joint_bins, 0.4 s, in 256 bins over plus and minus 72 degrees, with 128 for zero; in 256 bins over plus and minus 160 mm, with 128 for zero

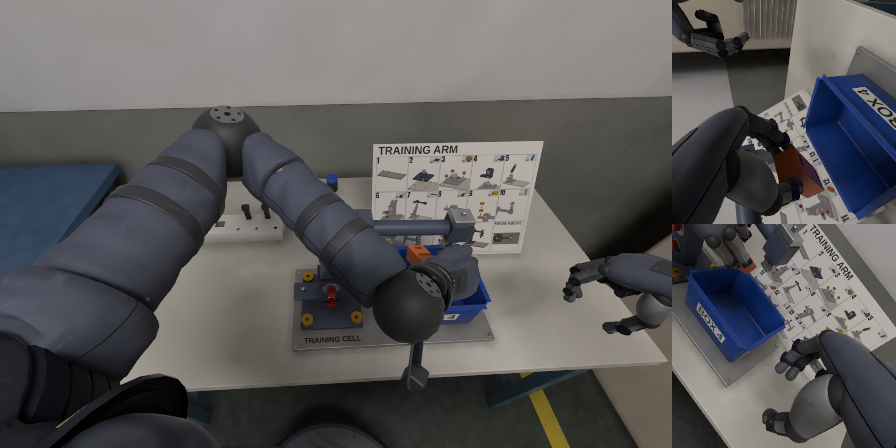R joints 88 85 -89 126 93 -53 -6, 431 -280 242, 0 0 -100, 71 71 0, 41, tips 15 18 124, 23 75 125, 6 75 126, -10 40 66, -21 39 60. L joints 90 13 -104 129 24 -88 38, 436 -44 226, 68 29 -67, -37 93 3, 27, tips 15 -24 124, 23 -66 125, 7 -67 125, -10 -43 56, -22 -41 51. Torso joints 700. Base. Head 19 48. Camera 125 26 649, 63 22 -75, 33 -94 0

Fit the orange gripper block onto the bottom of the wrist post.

128 128 128 128 128 128 128 109 128 128 128 128 128 128 128 128 128 128 128 128 128 128 128 128 132 128 126 128 133 125 33 128 128 128 128 128 128 128 128 128 128 128 128 128 128 128 128 128 128 128 128 128
